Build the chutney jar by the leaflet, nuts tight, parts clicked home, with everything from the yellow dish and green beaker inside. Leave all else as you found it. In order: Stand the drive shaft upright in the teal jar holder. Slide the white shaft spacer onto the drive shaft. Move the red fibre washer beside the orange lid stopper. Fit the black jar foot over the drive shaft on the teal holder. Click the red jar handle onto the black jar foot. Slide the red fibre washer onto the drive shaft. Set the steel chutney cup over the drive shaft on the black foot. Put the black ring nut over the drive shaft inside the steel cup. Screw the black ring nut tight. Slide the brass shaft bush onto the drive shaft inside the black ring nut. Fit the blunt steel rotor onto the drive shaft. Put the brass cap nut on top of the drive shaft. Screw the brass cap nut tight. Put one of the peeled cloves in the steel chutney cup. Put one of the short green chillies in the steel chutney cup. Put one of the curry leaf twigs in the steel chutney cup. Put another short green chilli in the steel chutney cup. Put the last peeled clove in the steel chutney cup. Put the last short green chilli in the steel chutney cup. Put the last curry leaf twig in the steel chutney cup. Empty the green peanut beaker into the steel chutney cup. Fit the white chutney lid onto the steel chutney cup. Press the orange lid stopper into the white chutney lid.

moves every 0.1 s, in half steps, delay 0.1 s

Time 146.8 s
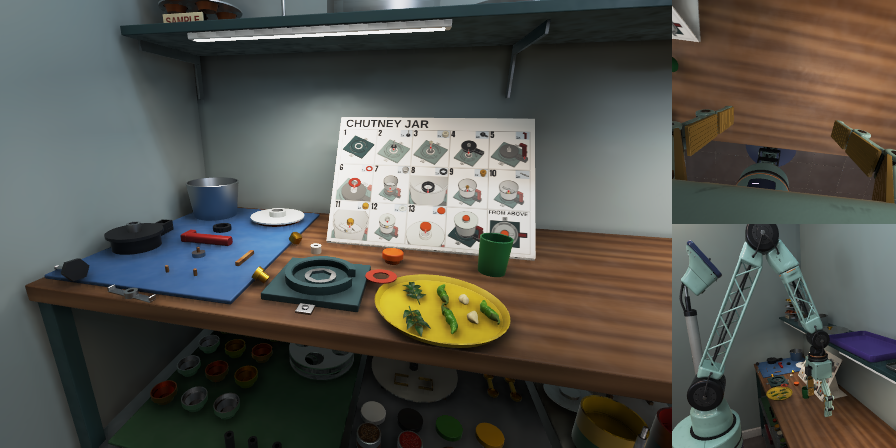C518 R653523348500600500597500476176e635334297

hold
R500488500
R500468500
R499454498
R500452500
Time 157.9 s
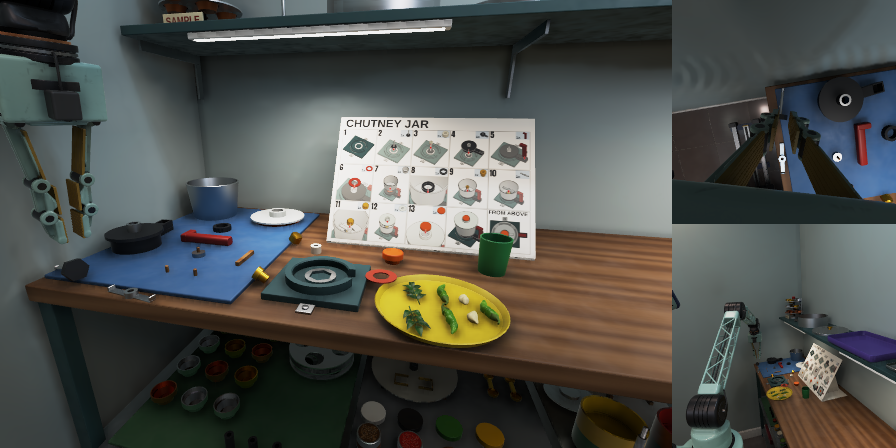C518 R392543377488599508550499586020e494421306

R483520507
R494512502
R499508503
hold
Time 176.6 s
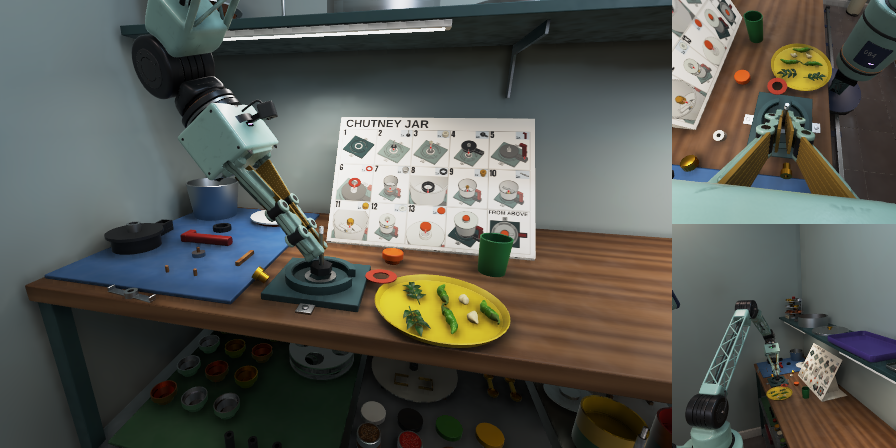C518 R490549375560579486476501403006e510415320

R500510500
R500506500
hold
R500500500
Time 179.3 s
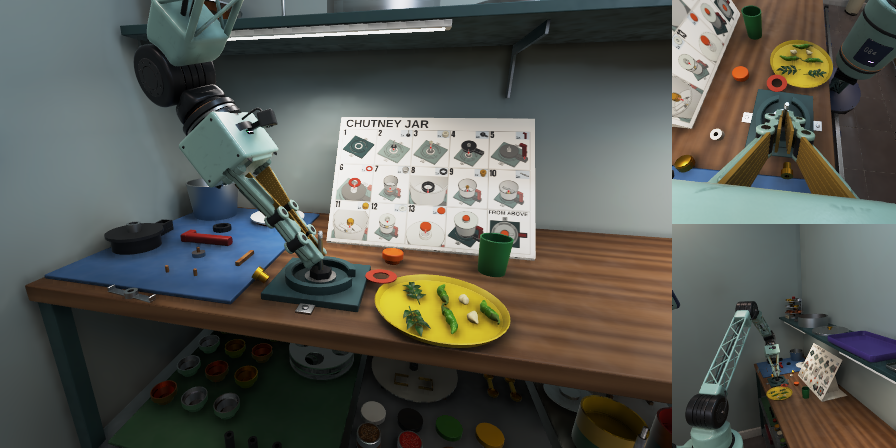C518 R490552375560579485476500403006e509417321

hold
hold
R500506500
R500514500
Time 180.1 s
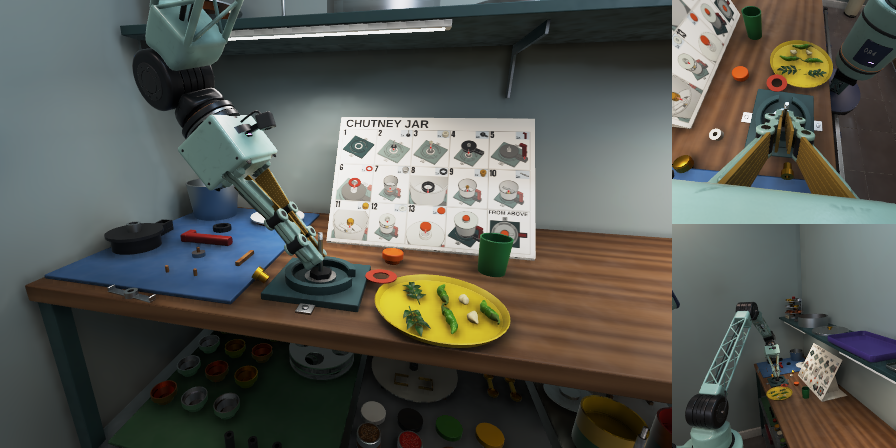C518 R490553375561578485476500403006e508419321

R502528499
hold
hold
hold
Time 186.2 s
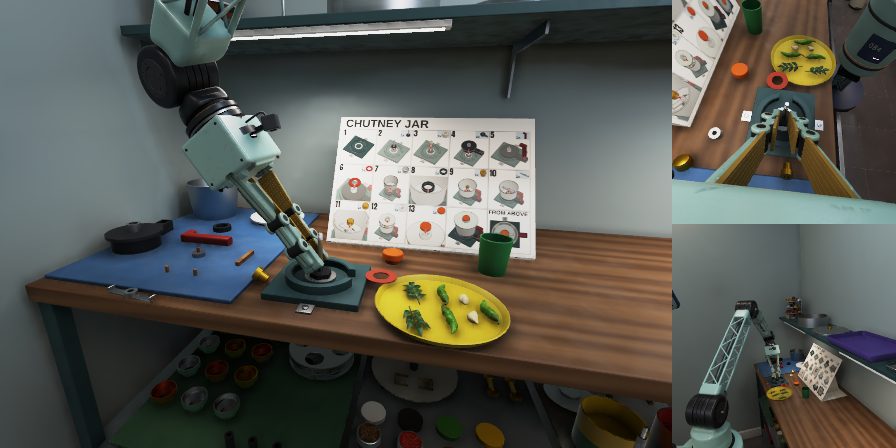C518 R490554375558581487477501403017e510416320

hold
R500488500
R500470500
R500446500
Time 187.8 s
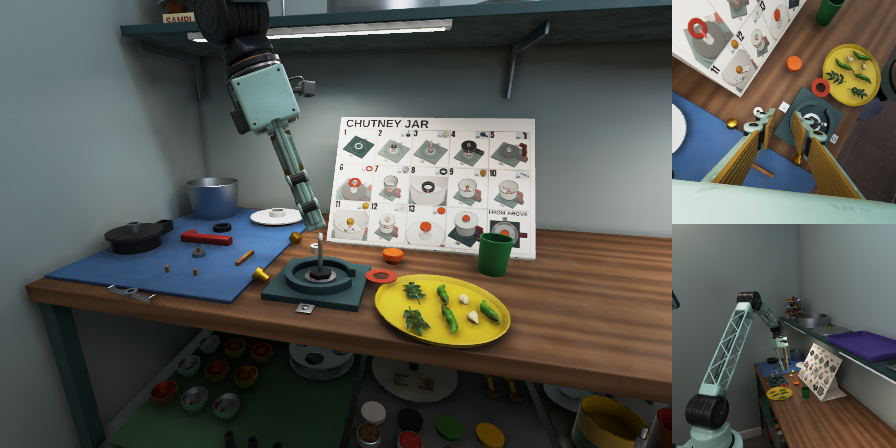C518 R489543396533595499522491403034e526402320

R503520549503468523500
R504520546504470520500
R506520539503472518500
R503522529502480514500
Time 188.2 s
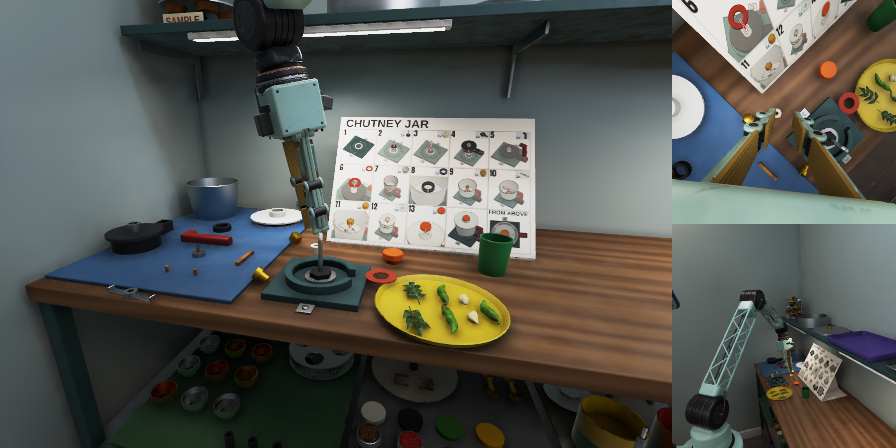C518 R490548407517598505547497412034e535399323

R505524517502488510500
R501522508
R502516504
hold
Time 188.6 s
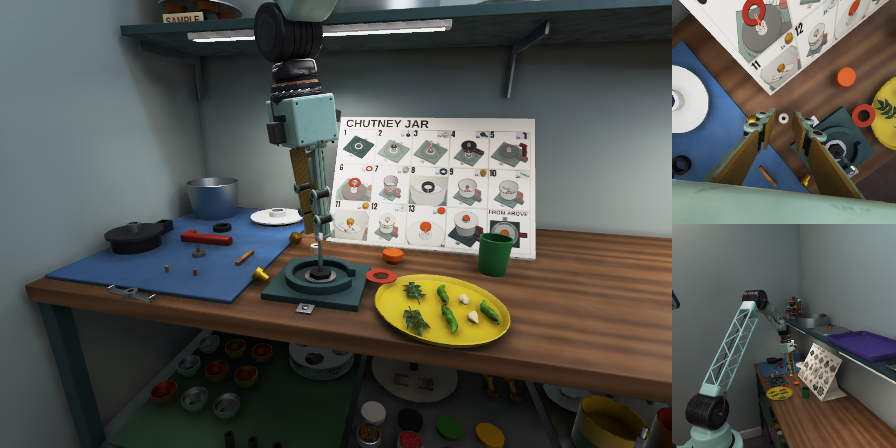C518 R491552409512599507552499414034e536400325

R502504499
hold
R500500500
hold
hold
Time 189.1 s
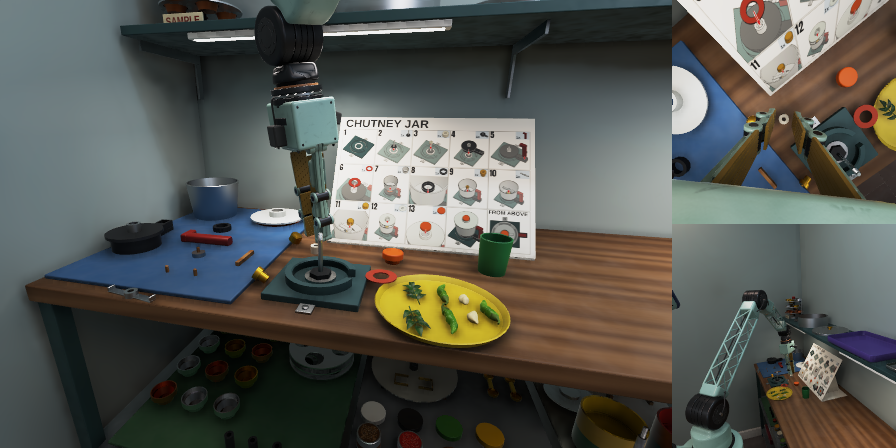C518 R491553409512599507551500414034e536400325

hold
R502508499
R504518500
R504528500
R503528503
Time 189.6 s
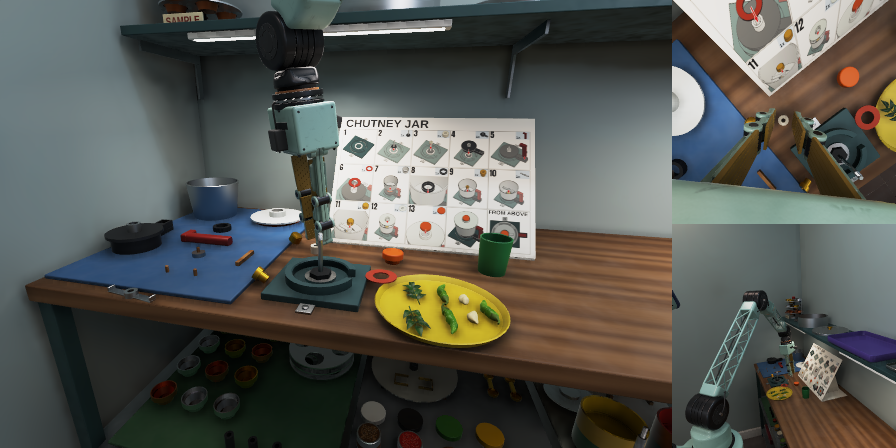C518 R492556409512599507551500414034e536401327

R501522502
R503514501
hold
hold
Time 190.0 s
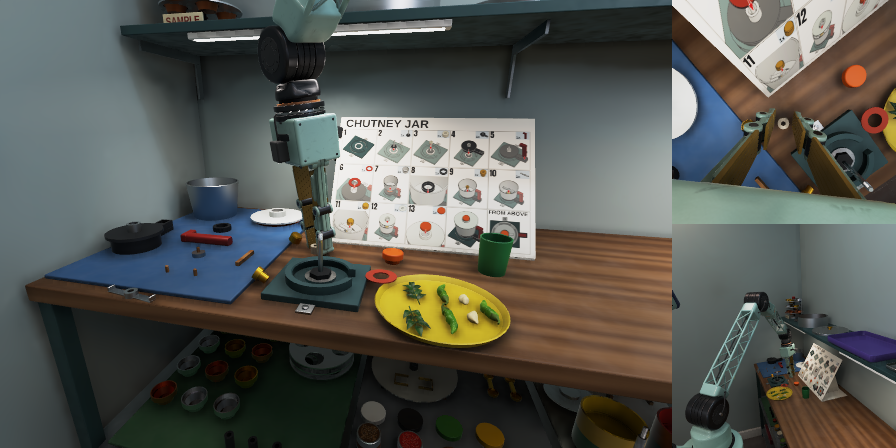C518 R492560409512599507551500414034e535403328

hold
R500500500500498500478
hold
hold
hold
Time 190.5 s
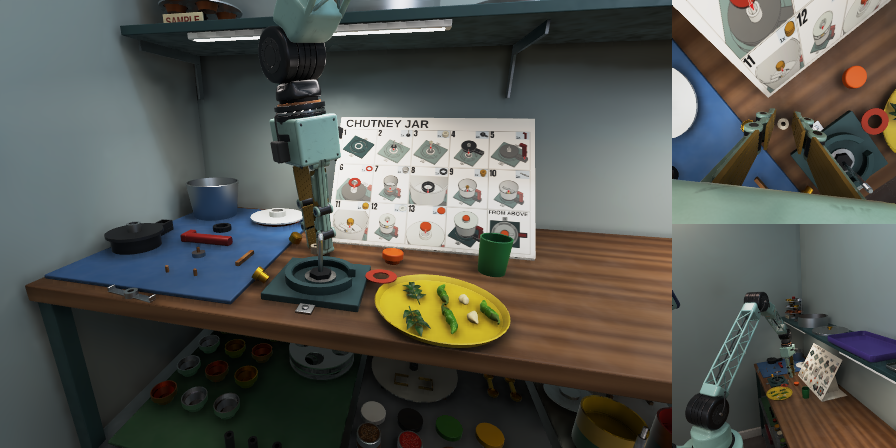C518 R492560409512599507552500415029e535403328

hold
hold
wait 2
R500494500
R500484496
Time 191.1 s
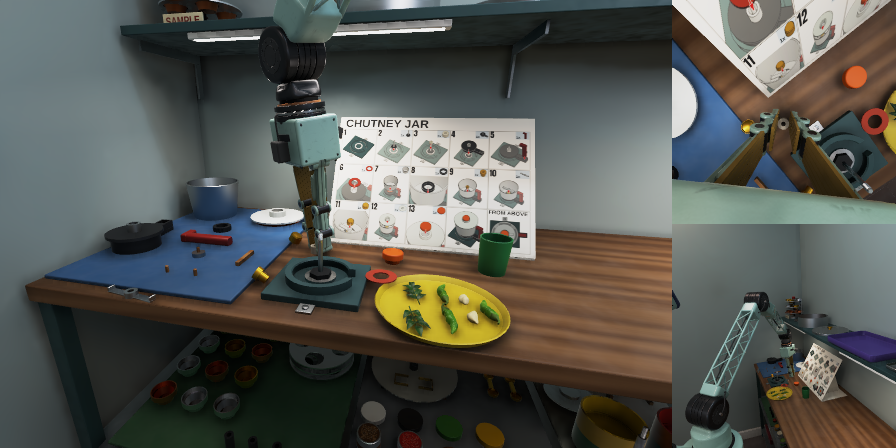C518 R492560409512599507552500415021e535403328

R500466485
R503454471
R506446452
R507444434
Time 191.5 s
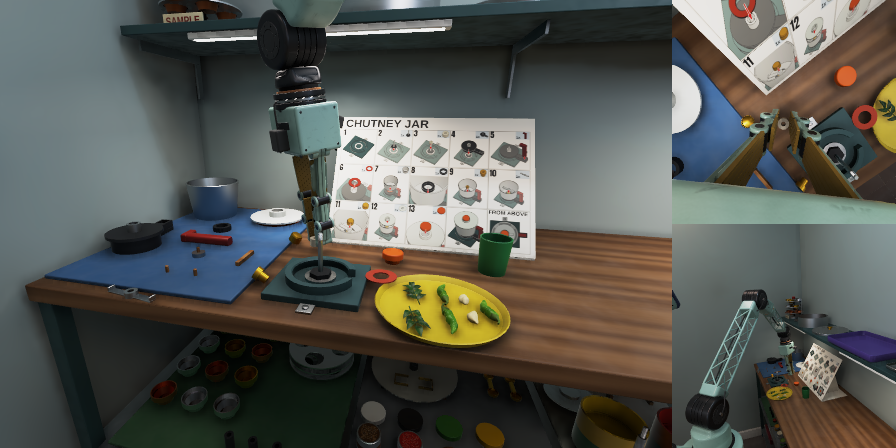C518 R492553406512599508552500415021e537398323

R509442423
R510444420
R510444420
R508446421
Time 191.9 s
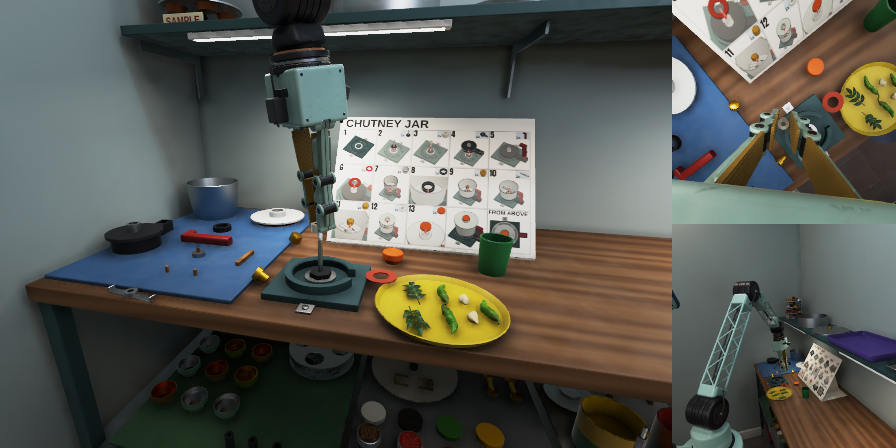C518 R494541391511599509552502415021e542385310

R508462436
R507482454
R502500473
R501510487
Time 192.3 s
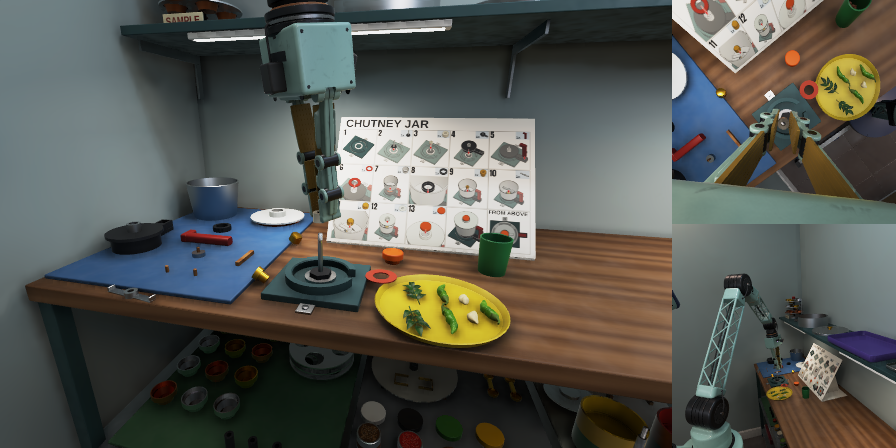C518 R496533376512599508552501415021e546376298

R500514496
R499510498
R500504500
hold
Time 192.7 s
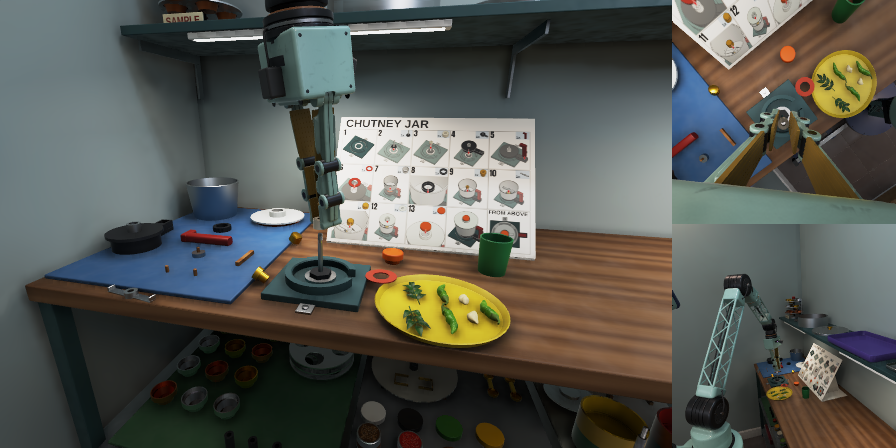C518 R496535375512599507552500415021e545377299

hold
R500500500
hold
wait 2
R500504500
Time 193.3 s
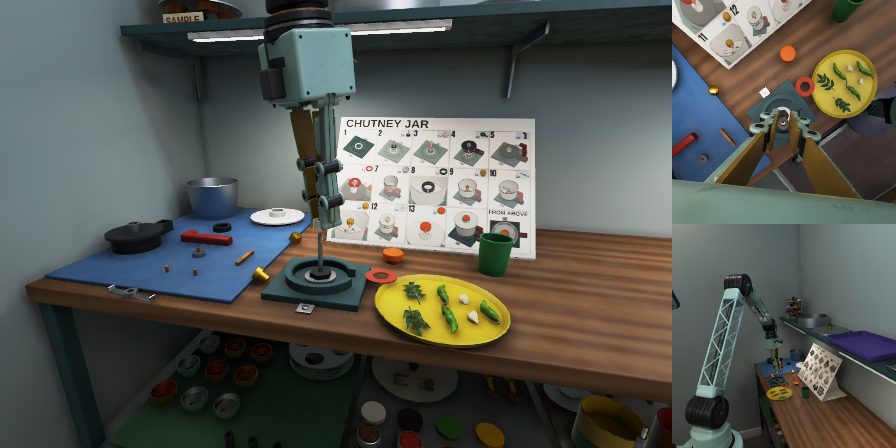C518 R496535375512599507552500415021e545377299

R500508500
R500512500
R500514500
R500518500
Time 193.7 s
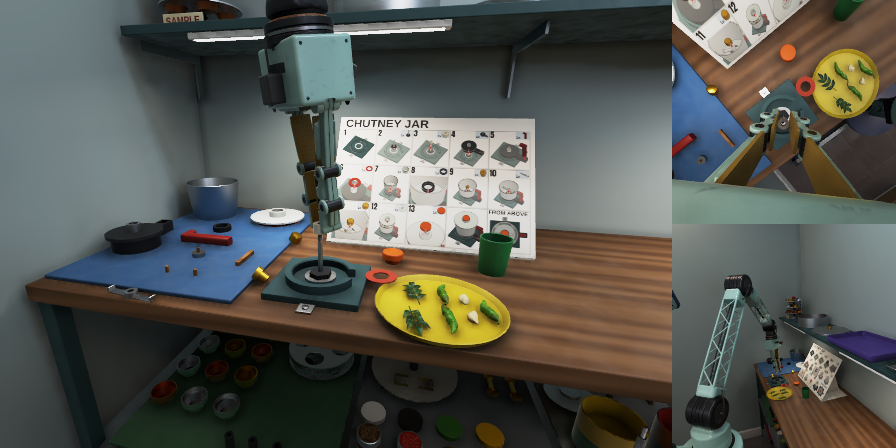C518 R496537375512599507552500415021e544378300

R500518500
R500512500
R500508500
hold
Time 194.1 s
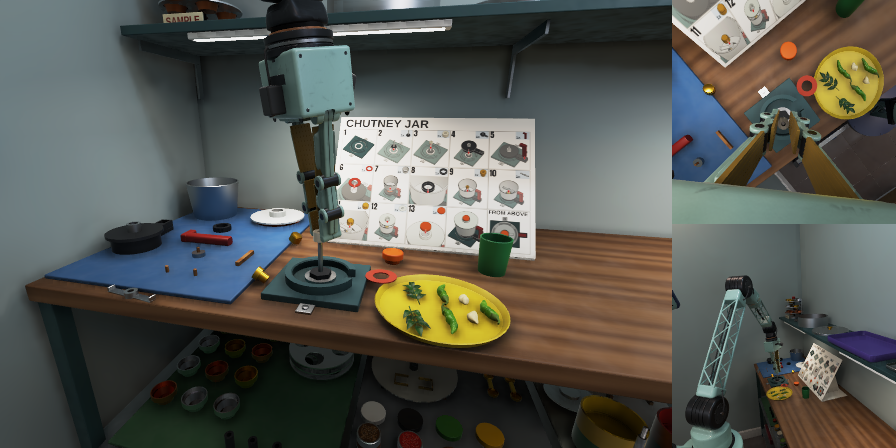C518 R496540375512599507552500415021e544379301

hold
hold
R500508500
R500516500
R500530500
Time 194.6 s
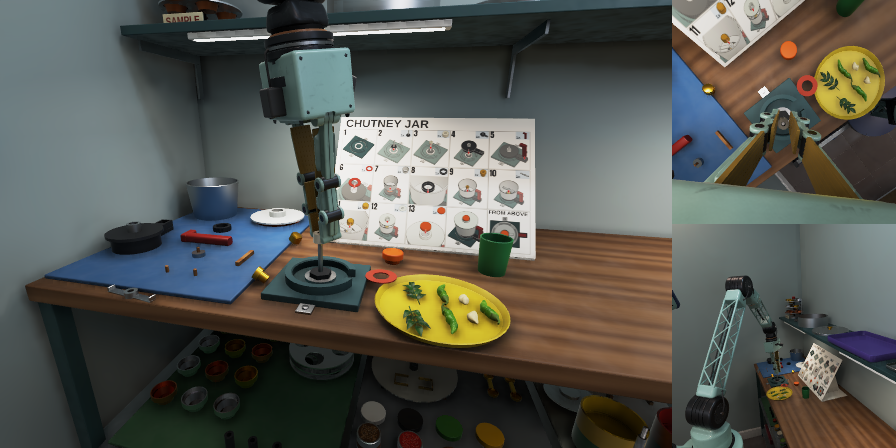C518 R496541375512599507552500415021e543379301

R500540500
R500546500
R500542500
R500530500
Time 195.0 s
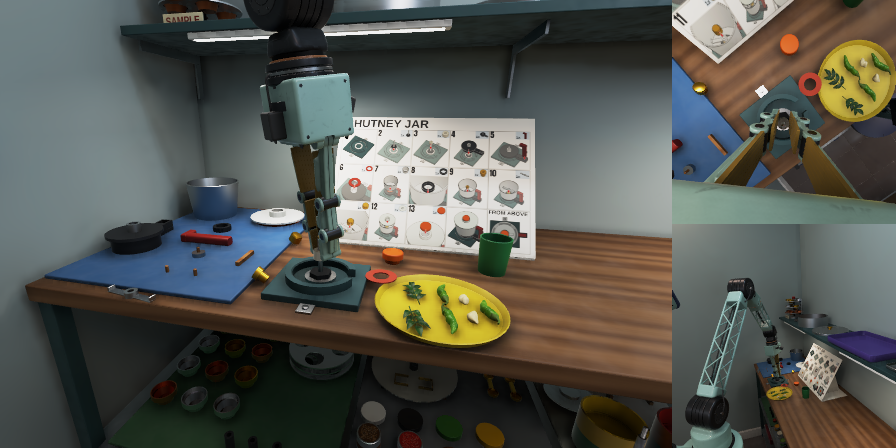C518 R496549375512599507552499415021e540383305

R500516500
R500506500
hold
hold
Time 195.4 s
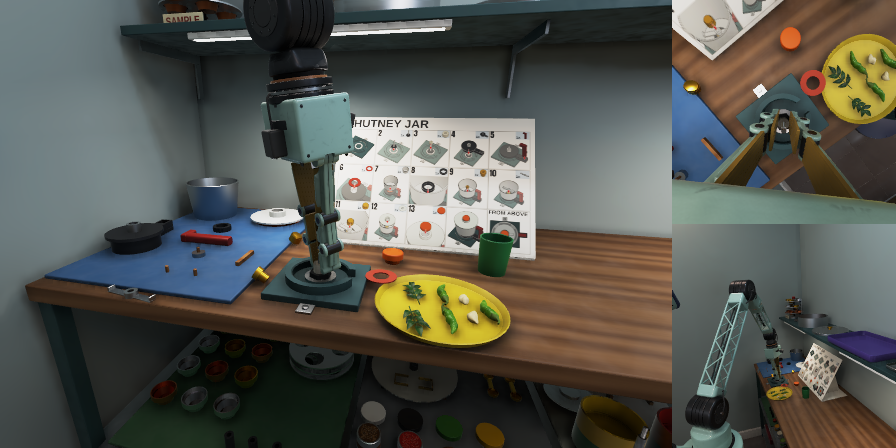C518 R496554375512599507552500415021e539385307

R500500500500500500510
hold
hold
hold
hold
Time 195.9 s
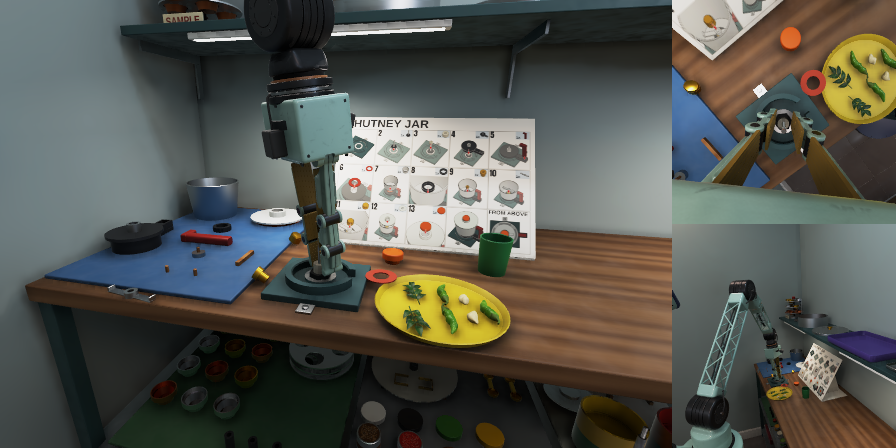C518 R496554375512599507552500415031e539385307

hold
R500490500
R500476500
R502456499
R504444500500504500533
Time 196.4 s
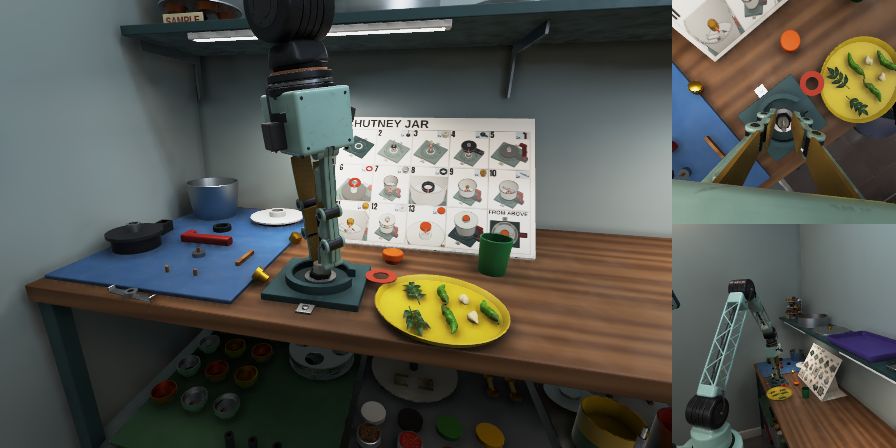C518 R496550375512599507552500415031e539384306

R506444500499508498500
R509456501498512496500
R512470502498518494500
R516484502497524493500
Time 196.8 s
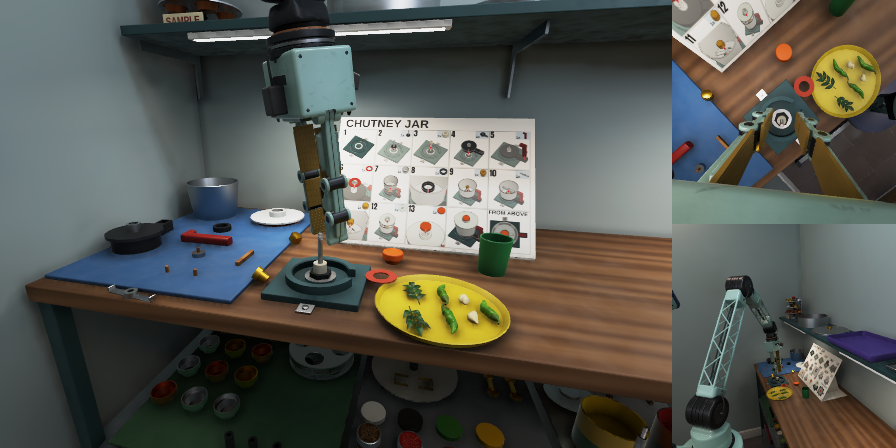C518 R497539375513599506546499411052e544379301

R519500503497530493500
R520508502499532492500
R522512501498534490500
R522514500498534490500
